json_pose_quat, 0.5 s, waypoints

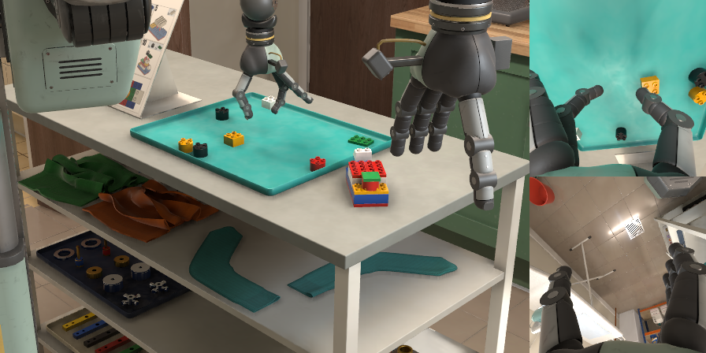R 383 -550 345, 0 0 -100, 0 100 0, 126, tips 0 -75 145, 23 74 147, 0 74 147, -23 74 147. L 468 408 80, 3 0 -100, -99 -15 -3, 44, tips 0 35 145, 23 -101 131, 0 -28 146, -23 -102 129. Base. Camera -42 -1297 702, 26 88 -40, 96 -29 -1
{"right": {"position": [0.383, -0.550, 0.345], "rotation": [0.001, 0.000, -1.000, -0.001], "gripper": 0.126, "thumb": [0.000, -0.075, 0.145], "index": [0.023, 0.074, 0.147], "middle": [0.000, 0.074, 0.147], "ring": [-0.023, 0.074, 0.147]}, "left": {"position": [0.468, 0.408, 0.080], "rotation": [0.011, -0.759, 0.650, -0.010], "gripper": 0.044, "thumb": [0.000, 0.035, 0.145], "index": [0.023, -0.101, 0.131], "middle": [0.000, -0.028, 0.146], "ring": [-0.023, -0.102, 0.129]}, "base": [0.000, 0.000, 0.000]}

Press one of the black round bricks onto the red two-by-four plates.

{"right": {"position": [0.383, -0.549, 0.346]}, "left": {"position": [0.421, 0.580, 0.059], "rotation": [0.018, -0.816, 0.577, -0.010], "gripper": 0.043, "thumb": [0.000, 0.032, 0.145], "index": [0.023, -0.103, 0.128], "middle": [0.000, -0.029, 0.147], "ring": [-0.023, -0.103, 0.128]}}
